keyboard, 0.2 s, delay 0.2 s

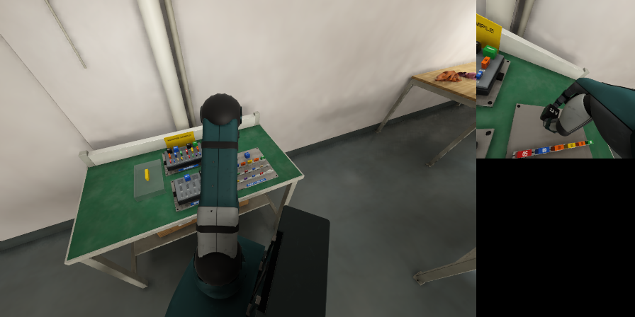R -50 693 738, -10 99 2, 16 -1 99, 13, tips 15 27 124, 16 65 125, 7 45 63. Base. Head -68 46. Camera 1618, 0 72 69, 100 0 0

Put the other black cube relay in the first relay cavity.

> a39 s26 q4 x13
